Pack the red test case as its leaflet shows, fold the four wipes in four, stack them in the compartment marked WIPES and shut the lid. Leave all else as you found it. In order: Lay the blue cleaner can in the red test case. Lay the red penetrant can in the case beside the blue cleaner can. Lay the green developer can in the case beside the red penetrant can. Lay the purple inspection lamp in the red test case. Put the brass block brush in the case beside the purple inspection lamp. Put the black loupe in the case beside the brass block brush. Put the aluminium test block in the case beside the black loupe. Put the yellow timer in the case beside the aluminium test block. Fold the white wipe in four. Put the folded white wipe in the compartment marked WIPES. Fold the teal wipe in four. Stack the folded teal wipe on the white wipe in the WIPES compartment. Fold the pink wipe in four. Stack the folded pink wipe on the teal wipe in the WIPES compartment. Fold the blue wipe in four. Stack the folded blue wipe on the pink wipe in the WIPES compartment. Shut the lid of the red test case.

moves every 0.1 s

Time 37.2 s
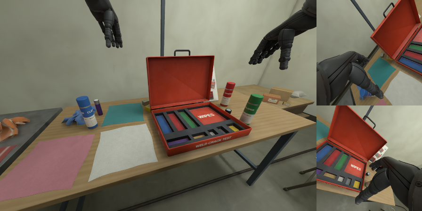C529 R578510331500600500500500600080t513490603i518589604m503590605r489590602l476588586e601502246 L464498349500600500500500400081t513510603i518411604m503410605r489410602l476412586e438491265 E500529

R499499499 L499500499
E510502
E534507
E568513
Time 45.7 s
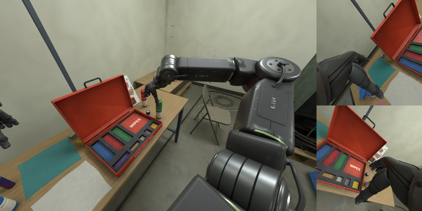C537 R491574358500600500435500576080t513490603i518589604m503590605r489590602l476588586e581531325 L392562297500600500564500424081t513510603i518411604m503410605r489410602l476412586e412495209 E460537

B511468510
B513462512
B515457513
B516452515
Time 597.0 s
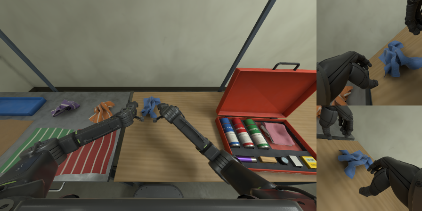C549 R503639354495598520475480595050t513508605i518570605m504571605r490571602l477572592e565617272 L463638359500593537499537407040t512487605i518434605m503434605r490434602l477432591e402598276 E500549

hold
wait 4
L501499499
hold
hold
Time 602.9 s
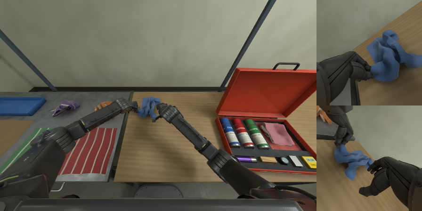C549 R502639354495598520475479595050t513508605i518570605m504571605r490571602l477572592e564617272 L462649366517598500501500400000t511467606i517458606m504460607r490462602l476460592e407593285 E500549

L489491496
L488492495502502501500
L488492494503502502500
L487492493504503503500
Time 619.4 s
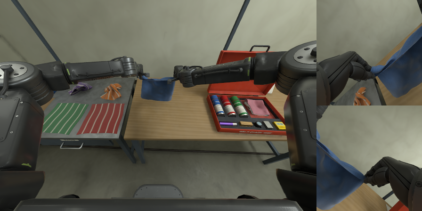C549 R525591385496589546492453588000t511535606i517544606m503541605r490538602l477540592e582531301 L474591385503595530491530405000t511467606i517458606m504459607r490462602l476460592e413542301 E500549

R501498515e489504506 L500498515 B487500500
R500499515e490506506 L500499515 B488500500
R500500515e490505505 L500500515 B488500500
R500500514 L501499514 B489500500
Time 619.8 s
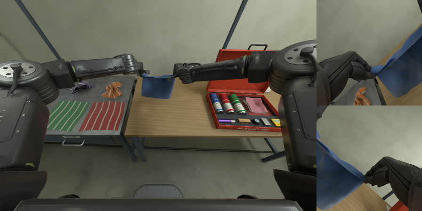C549 R525591391496588547492453588000t511535606i517544606m503541605r490538602l477540592e579532302 L474591391503595530491530405000t511467606i517458606m504459607r490462602l476460592e417542303 E500549

R500499512 L500499512 B489500501
R501498511 L500499511 B490500501
R500498510 L500499510 B491500500
R500499509 L500499509 B492500500
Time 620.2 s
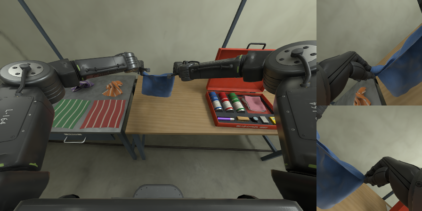C549 R525591395496588547492453588000t511535606i517544606m503541605r490538602l477540592e577533304 L474591395503595530492530405000t511467606i517458606m504459607r490462602l476460592e420543305 E500549

R500500509 L500499509 B493500500
R500500507 L500499507 B494500500
R501499506 L500499506501500500500 B495500500
R500499504 L500499504 B496500500
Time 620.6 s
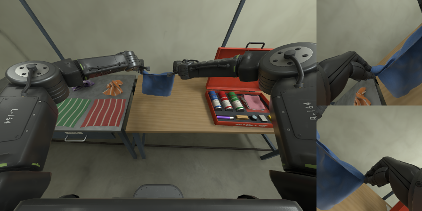C549 R525591398496588547492453588000t511535606i517544606m503541605r490538602l477540592e575534304 L474591398503595530491531405000t511467606i517458606m504459607r490462602l476460592e422544305 E500549

R500499503 L500499503 B497500500
R500499502 L500499502 B497500500
hold
R500499500 L500499500
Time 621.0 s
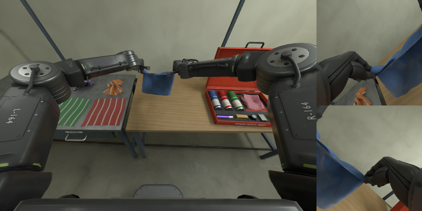C549 R525591399496588547492453588000t511535606i517544606m503541605r490538602l477540592e574534304 L474591399503595531492531405000t511467606i517458606m504459607r490462602l476460592e423544306 E500549

hold
hold
hold
hold
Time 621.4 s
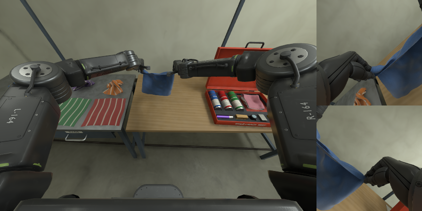C549 R525591400496588547492453588000t511535606i517544606m503541605r490538602l477540592e574534304 L474591400503595531492531405000t511467606i517458606m504459607r490462602l476460592e423544306 E500549

hold
hold
hold
hold
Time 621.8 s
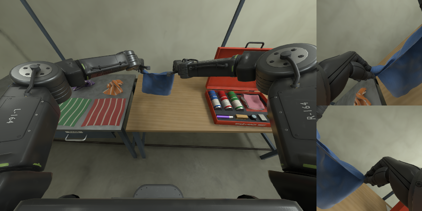C549 R525591400496588547492453588000t511535606i517544606m503541605r490538602l477540592e574534305 L474591400503595531492531405000t511467606i517458606m504459607r490462602l476460592e423544306 E500549

R500503497 L500503497
R500506495e504511501 L500506496500501500500
R501511494e507516501 L500511494499502500500
R501515492 L501514493
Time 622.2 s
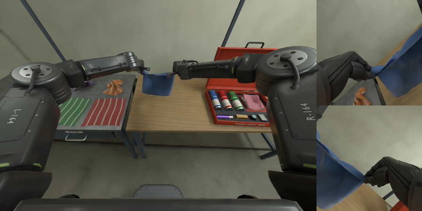C549 R525593399496588547492453588000t511535606i517544606m503541605r490538602l477540592e575537305 L474592399503595531491531405000t511467606i517458606m504459607r490462602l476460592e422545306 E500549

R502518491 L501517491498502500500
R502520490 L501520490498503500500
R502520489 L500521488498503500500
R501521487 L500522487498503500500
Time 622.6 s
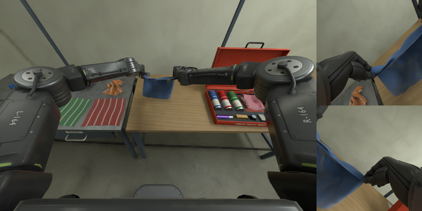C549 R526600396496588547492453588000t511535606i517544606m503541605r490538602l477540592e578542305 L475599396504596529488529405000t511467606i517458606m504459607r490462602l476460592e421548305 E500549

R501521485501501500500 L500521485498502501500
R501522482 L501522483498501501500
R501523479e506514499 L500522481498501501500
R500523477501500501500e507513498 L500523479497500500500
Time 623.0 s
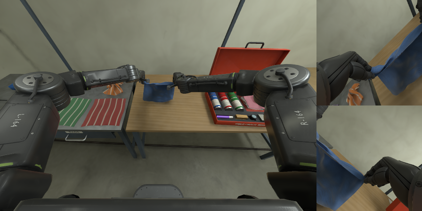C549 R526607391497588547493452588000t511535606i517544606m503541605r490538602l477540592e580546304 L475606391504596526486527405000t511467606i517458606m504459607r490462602l476460592e418551304 E500549

R500523477 L500523477497500500500e492508496
R500523477501500500500 L500523476497500500500e492508496
R500523476502500500500 L500523476497500500500e494507497
R500524475 L500523476497500501500
